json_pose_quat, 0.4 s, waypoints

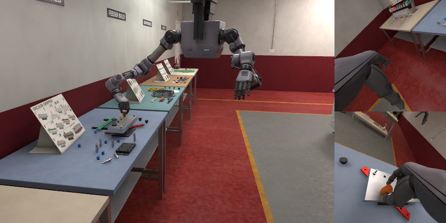R 369 -455 121, 1 -1 -100, 17 98 -1, 15, tips 15 26 124, 22 67 126, 5 43 74, -11 40 66, -27 38 59. L 498 375 335, 0 0 -100, -100 0 0, 96, tips 15 12 123, 26 -105 124, 5 -106 125, -16 -106 122, -40 -102 103. Base. Camera 2029 629 615, -89 -40 -24, -41 91 1
{"right": {"position": [0.369, -0.455, 0.121], "rotation": [0.008, 0.088, 0.996, -0.004], "gripper": 0.015, "thumb": [0.015, 0.026, 0.124], "index": [0.022, 0.067, 0.126], "middle": [0.005, 0.043, 0.074], "ring": [-0.011, 0.040, 0.066], "little": [-0.027, 0.038, 0.059]}, "left": {"position": [0.498, 0.375, 0.335], "rotation": [0.001, -0.707, 0.707, 0.001], "gripper": 0.096, "thumb": [0.015, 0.012, 0.123], "index": [0.026, -0.105, 0.124], "middle": [0.005, -0.106, 0.125], "ring": [-0.016, -0.106, 0.122], "little": [-0.040, -0.102, 0.103]}, "base": [0.000, 0.000, 0.000]}

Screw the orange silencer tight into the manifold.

{"right": {"position": [0.369, -0.454, 0.121], "rotation": [0.002, 0.069, 0.998, 0.000], "gripper": 0.007, "thumb": [0.015, 0.033, 0.123], "index": [0.021, 0.059, 0.124], "middle": [0.005, 0.044, 0.073], "ring": [-0.011, 0.040, 0.065]}, "left": {"position": [0.498, 0.375, 0.336], "rotation": [0.000, -0.707, 0.707, 0.000]}}
